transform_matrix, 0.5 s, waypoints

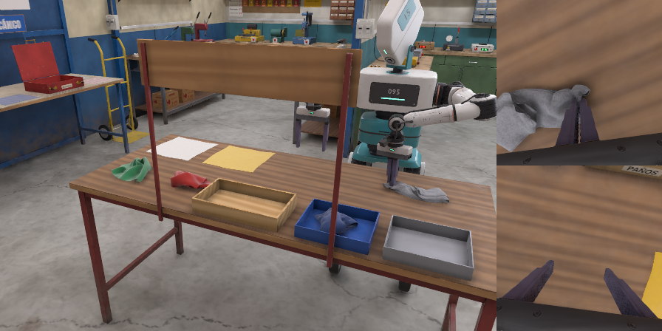R 434 -286 953, 0 0 -100, -4 -100 0, 102. L 380 53 820, 2 6 -100, -33 -94 -6, 5. Base. Camera 1971 86 1523, -85 -36 -39, -39 92 0
right matrix: 0.999 -0.036 -0.001 0.434 -0.036 -0.999 -0.002 -0.286 -0.001 0.002 -1.000 0.953; gripper: 0.102
left matrix: 0.943 -0.333 0.025 0.380 -0.334 -0.941 0.057 0.053 0.004 -0.062 -0.998 0.820; gripper: 0.005
base: 0.000 0.000 0.000

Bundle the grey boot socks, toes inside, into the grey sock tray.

right matrix: 0.999 -0.036 -0.001 0.434 -0.036 -0.999 -0.003 -0.286 -0.001 0.003 -1.000 0.953
left matrix: 0.972 -0.233 -0.010 0.389 -0.230 -0.951 -0.208 0.108 0.039 0.205 -0.978 0.896; gripper: 0.000
